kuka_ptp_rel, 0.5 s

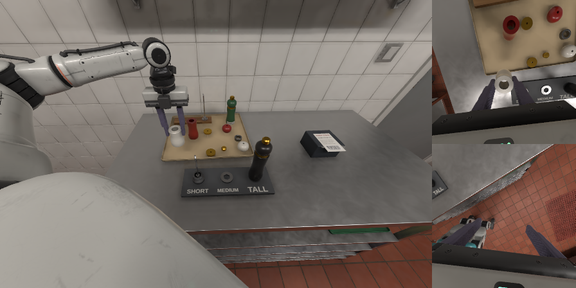R joints -21 126 41 98 -54 98 -150, 396 -351 324, 0 0 -100, 0 -100 0, 128. L joints 124 78 -116 106 98 -94 -114, 400 428 159, 1 1 -100, 63 -77 0, 48. Torso joints 389. Base. Head 36 43. Camera 137 48 503, 59 43 -68, 59 -81 0

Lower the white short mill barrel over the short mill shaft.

R: PTP_REL {A1 -0.04, A2 -0.14, A3 -0.08, A4 0.27, A5 -0.13, A6 -0.20, A7 0.10}
L: PTP_REL {A1 7.97, A2 -3.20, A3 3.52, A4 15.13, A5 9.90, A6 -4.91, A7 19.03}
L: GRIP(37.9)
SET_torso({t1 1.8})
